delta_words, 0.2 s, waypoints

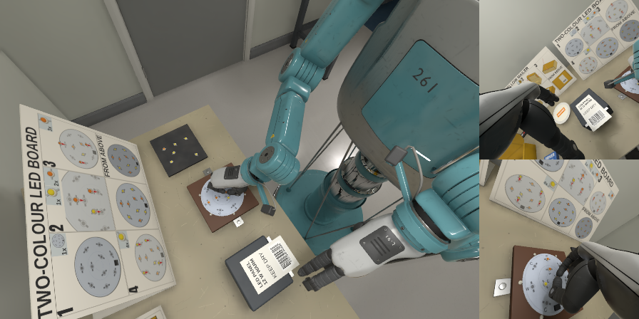R -8 646 225, 0 100 0, -98 0 20, 0, tips 17 37 106, 19 55 108, 7 44 65. L 176 438 44, 0 100 0, 85 0 53, 96, tips 15 12 123, 21 -106 124, 4 -106 125. Base. Camera 1484, 4 89 45, 100 -4 0

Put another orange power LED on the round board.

R right 20 down 11 near 27 cw 10 open 1t501504498i501497498m500500500 L right 0 tipaway 0 B500500500
